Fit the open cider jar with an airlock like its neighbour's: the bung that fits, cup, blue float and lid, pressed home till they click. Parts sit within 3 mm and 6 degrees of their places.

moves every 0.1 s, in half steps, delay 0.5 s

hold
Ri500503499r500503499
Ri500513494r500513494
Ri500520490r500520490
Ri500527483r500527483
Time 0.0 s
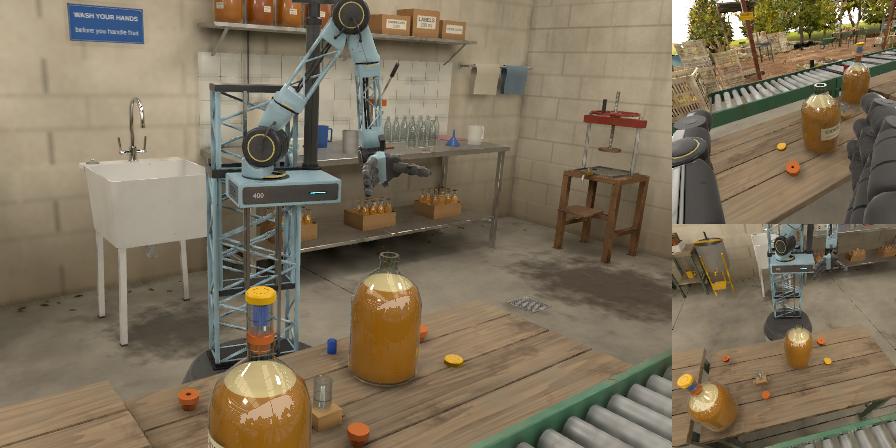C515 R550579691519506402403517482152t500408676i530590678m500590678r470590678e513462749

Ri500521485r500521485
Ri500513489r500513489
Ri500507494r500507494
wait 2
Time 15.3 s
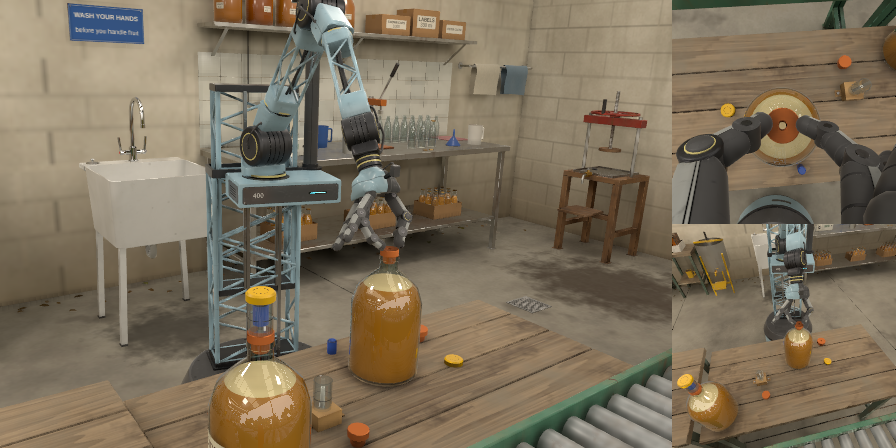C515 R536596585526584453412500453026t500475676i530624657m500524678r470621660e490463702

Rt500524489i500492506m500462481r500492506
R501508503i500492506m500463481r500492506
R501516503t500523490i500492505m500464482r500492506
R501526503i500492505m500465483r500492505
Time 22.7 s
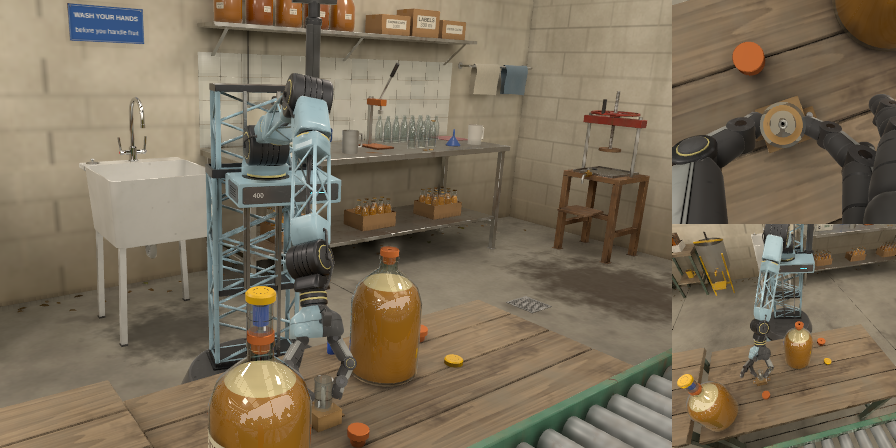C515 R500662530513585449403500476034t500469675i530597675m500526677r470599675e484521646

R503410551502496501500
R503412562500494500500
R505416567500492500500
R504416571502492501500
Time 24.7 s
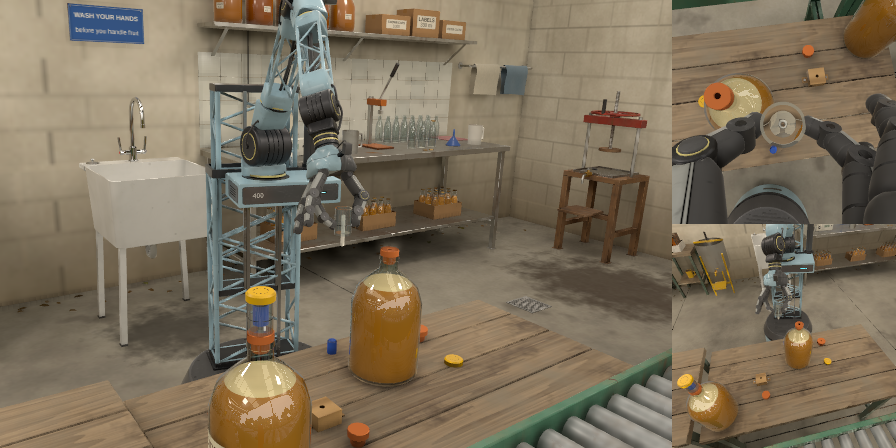C515 R511581588523585453410500457034t500469675i530595676m500526677r470599675e477454713

R524518488e535516488
R510510491e516508492
Re501500498
hold
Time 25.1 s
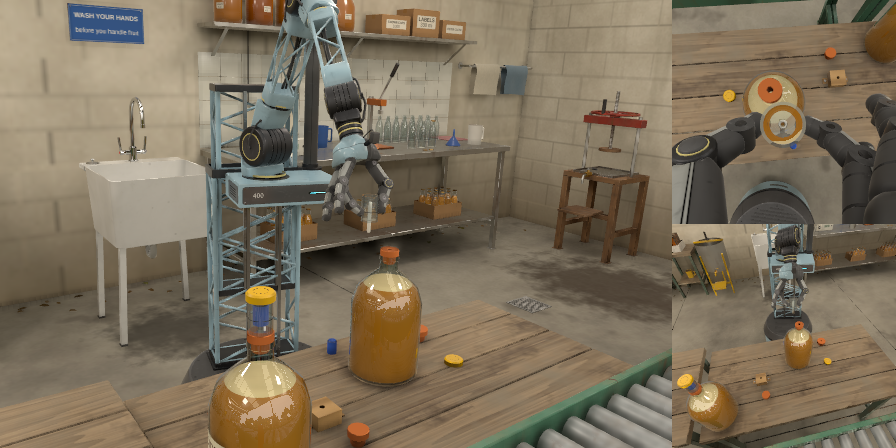C515 R528580597525585453412500453034t500469675i530595676m500526677r470599675e483454719

hold
R509502484
R517504468
R525510454
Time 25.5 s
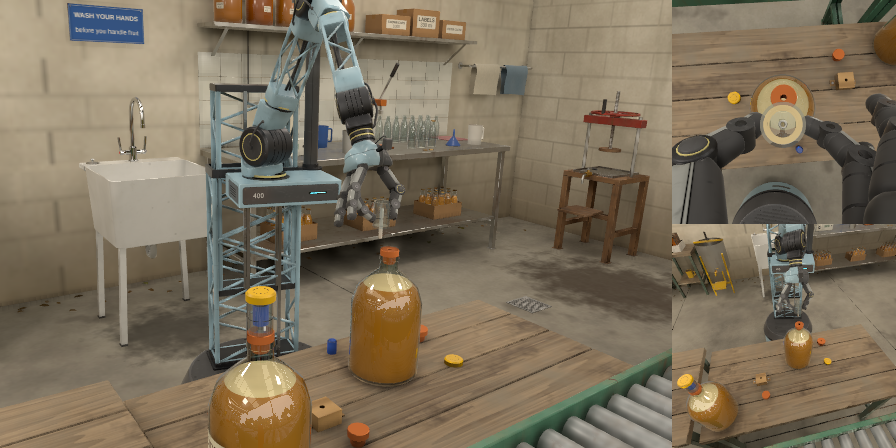C515 R531582596524585454412500452034t500469675i530595676m500526677r470599675e487456718

R523514453
R515520469
R506526490
R502528501
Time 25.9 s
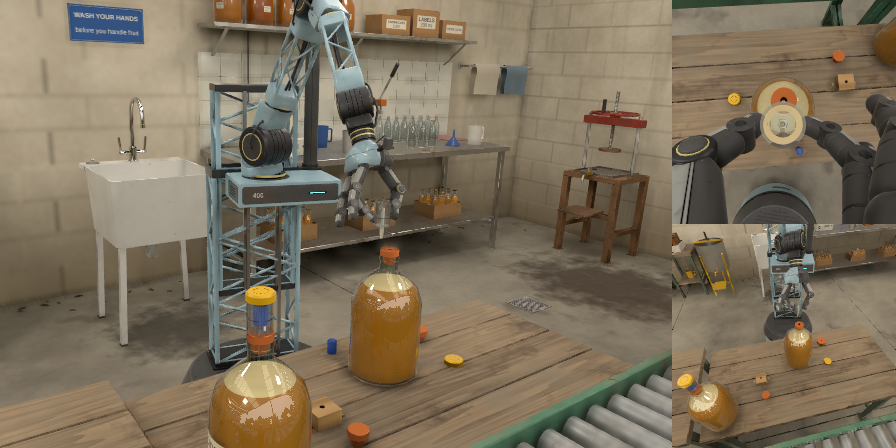C515 R533582592525585454412500452034t500469675i530595676m500526677r470599675e489457715

R497528501
R499528502
R500522500
R500512500
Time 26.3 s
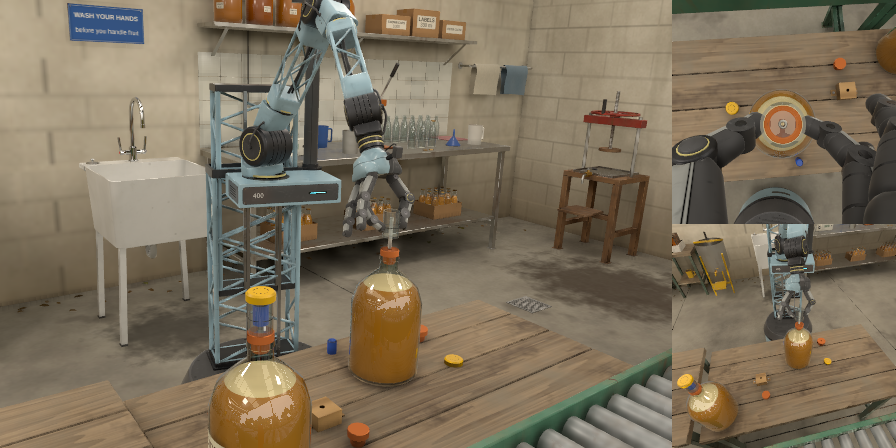C515 R536587586524586455412500452034t500469675i530595676m500526677r470599675e494462709

R500504500
hold
hold
R500510500t500523492i500502499m500467487r500501499
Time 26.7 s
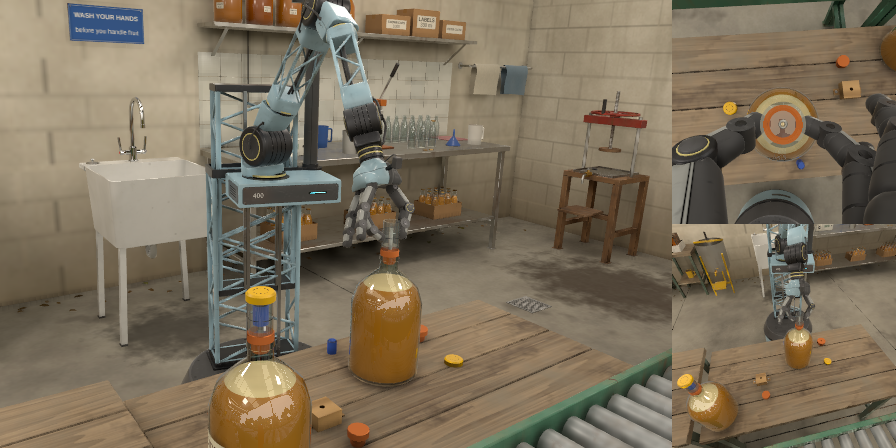C515 R536592586524585454412500453034t500469675i530595676m500526677r470599675e494463706

R500518500t500532486m500454477
R500524500500500500500t500533486i500501500m500453476r500500499
R500530500i500499500r500498501
R499530502t500531487m500452475r500496502
R499526502i500499501
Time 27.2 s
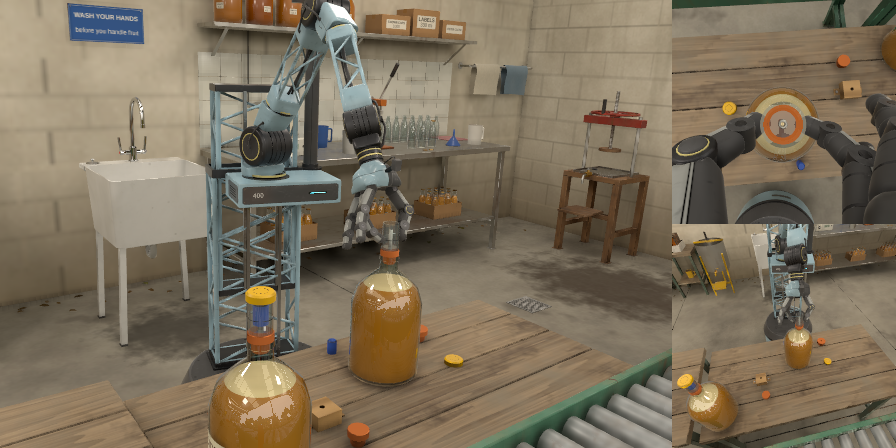C515 R536593586525585454412500452033t500469675i530595676m500526677r470599675e493463705

R499516502
R499506502
R499504502
hold
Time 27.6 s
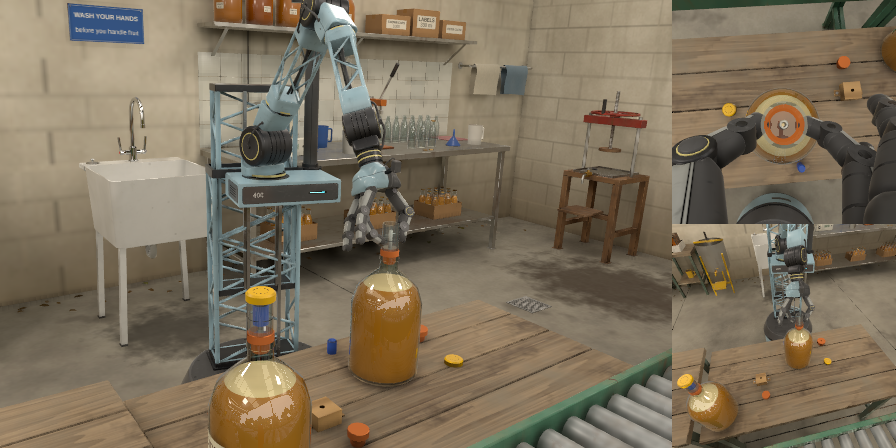C515 R536593586525585453412500452032t500471674i530595676m500526677r470598675e493463705

hold
Rt500516495m500474491
Rt500501500m500499500
Rt500499500m500500501
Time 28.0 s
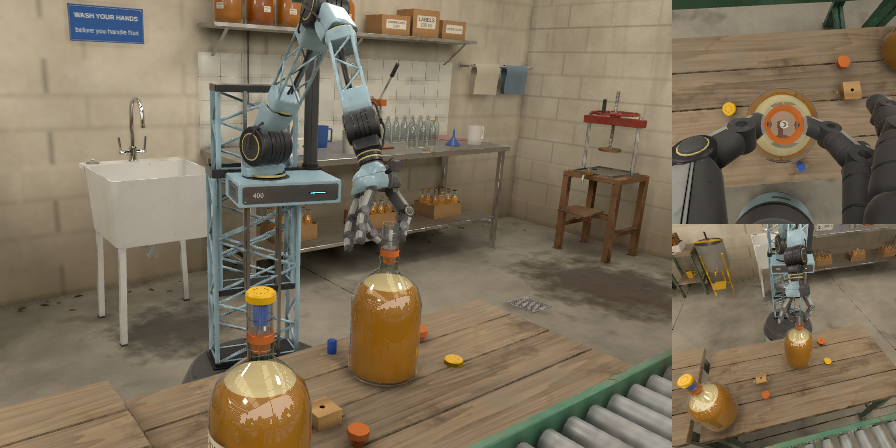C515 R536593586525585454412500452032t500471674i530595676m500526677r470596676e493463705

Rm500501500
Rt500500499
Rt500499499m500500499
Rt500496500m500503500
Rt500496500
Rm500503500
Rt500498501i500513493m500503500r500513493
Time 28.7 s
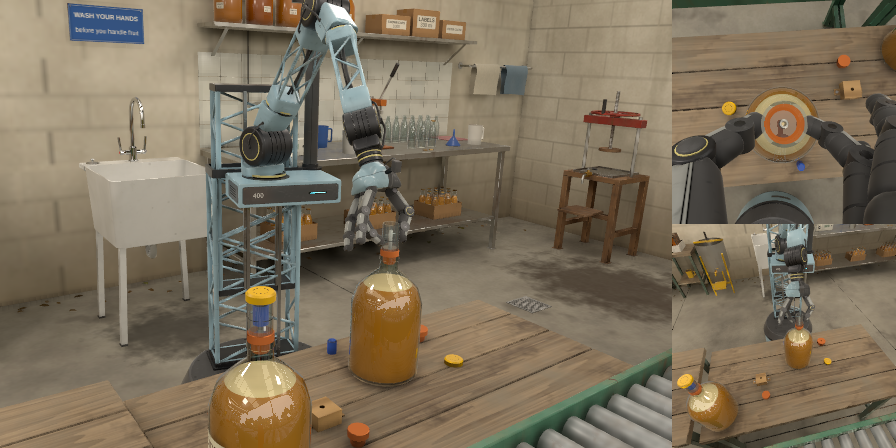C515 R536594586525585454412500452037t500468675i530595676m500529678r470596676e493463705

R494496509i500517491m500503500r500517490
R486488524t500499501i500518489r500516490
R473490545t500499501i500513490r500516489
R458506561502500501500i500510492r500513490
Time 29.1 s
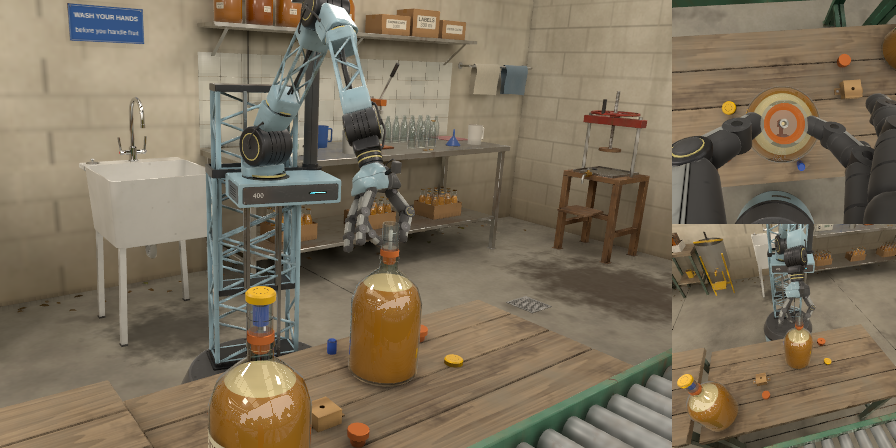C515 R536594586525585454412500452043t500465674i530595676m500532678r470596676e493463705

R448534563504502502500i500510492r500509493
R447562556504504502500r500503497
R454570544504504502500r500504496
R463562532504502502500r500503497
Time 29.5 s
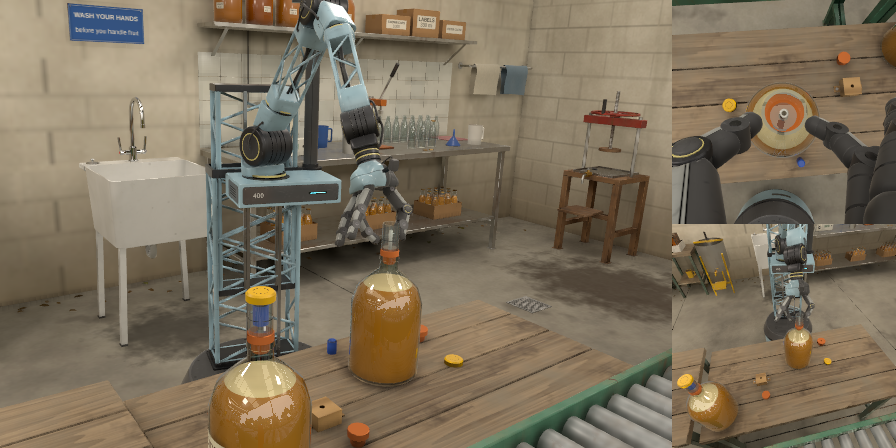C515 R533592591525585454412500452048t500463675i530614665m500534678r470615665e490460709

R470550527504502502500r500504496
R471548523504502502500r500505496
R473552519504502502500
R475554514r500503497
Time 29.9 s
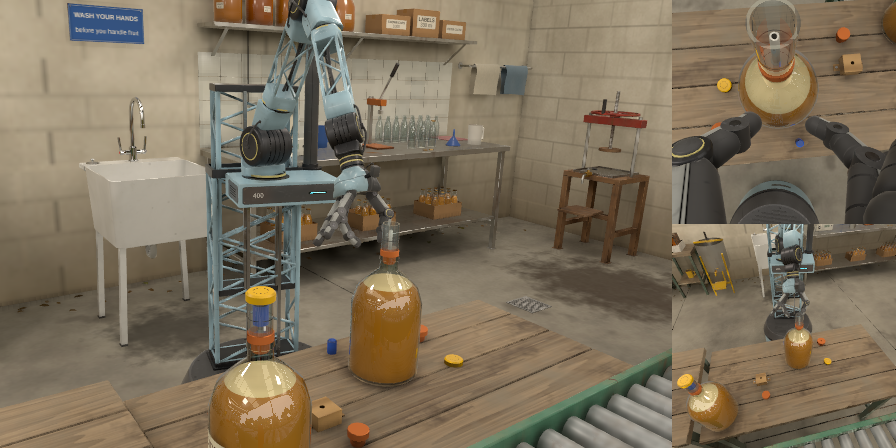C515 R523603603523586455411500454048t500463676i530624657m500534678r470622660e482458708

R477554514502502501500
R478558513502504501500
R477570508504504500500
R475586503504502500500
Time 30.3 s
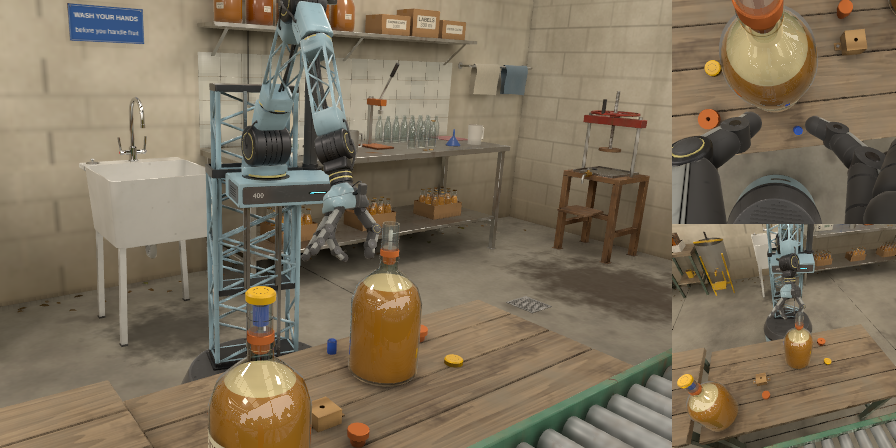C515 R517614608521587456410500456048t500463676i530624657m500534678r470624657e475460700

R476596495504502502500
R480600490504504502500r500499501
R484600487504504502500
R484592487504504502500
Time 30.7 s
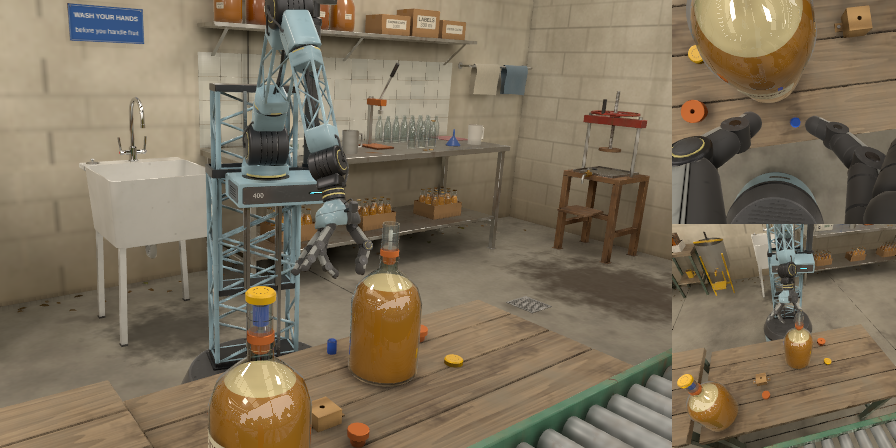C515 R512627610519588458409500458048t500463676i530624657m500534678r470625656e466465687

R487570488
R492546493502502501500
R495522496
hold
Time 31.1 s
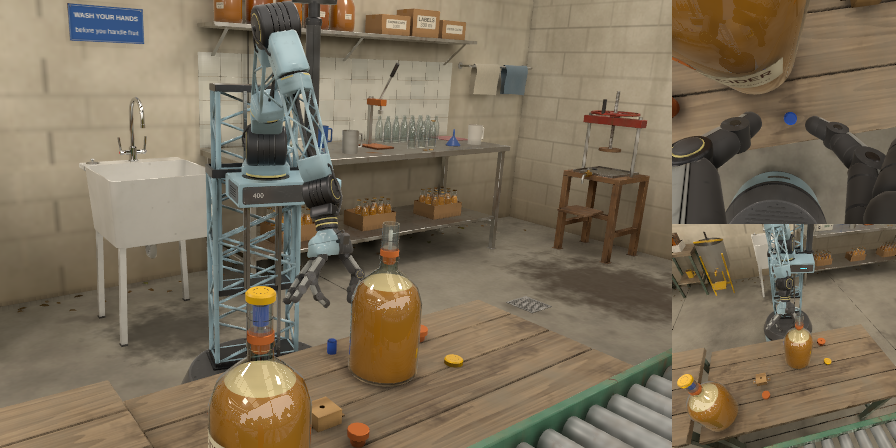C515 R507649608517590460408500460048t500463676i530624657m500534678r470625657e460480668

hold
hold
R499514502t500502500m500499500
R498530504t500505500m500496500
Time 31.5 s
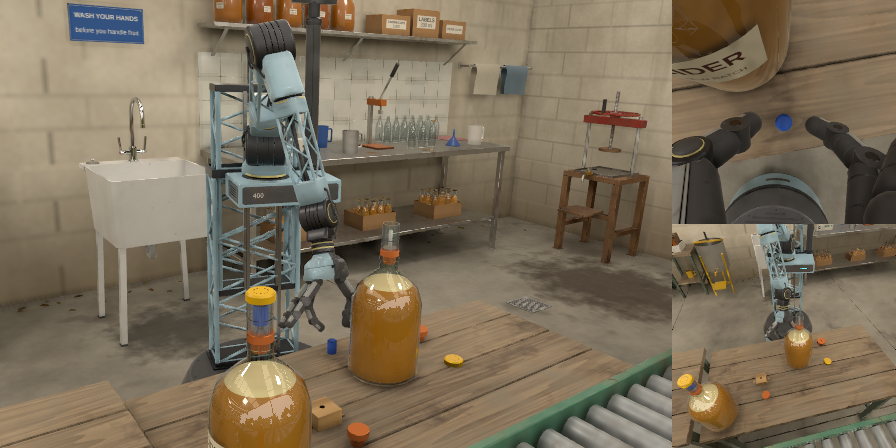C515 R505660606516591461408500462048t500463676i530624657m500534678r470624657e459490659

R498542504
R499544502t500501500m500500501
R497538501t500507498i500499501m500490498r500498502
R498528499t500501500i500500499m500499500r500501500
